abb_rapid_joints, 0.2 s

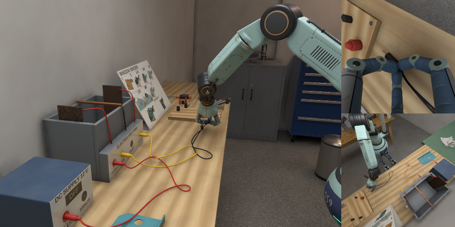R joints 35 41 90 134 -39 107, 402 -456 39, -13 -54 -83, 21 80 -56, 3, tips 0 -9 130, 9 3 133, -10 3 133. Torso joints 262. Camera 516 731 470, 5 -95 -31, -100 -6 1
MoveAbsJ [34.8,41.1,89.9,133.9,-38.7,106.7], vmax, fine, tool0;
g_MoveTo 3.2;
Set_thumb [0.0,-8.9,129.6];
Set_index [9.2,3.0,133.3];
Set_middle [-9.7,3.1,133.0];
Set_torso [262.5];

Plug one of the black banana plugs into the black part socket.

MoveAbsJ [34.8,40.9,89.9,134.0,-38.7,106.6], vmax, fine, tool0;
g_MoveTo 0.0;
Set_thumb [0.0,-6.9,128.6];
Set_index [-0.8,-1.0,126.3];
Set_middle [0.3,0.1,126.0];
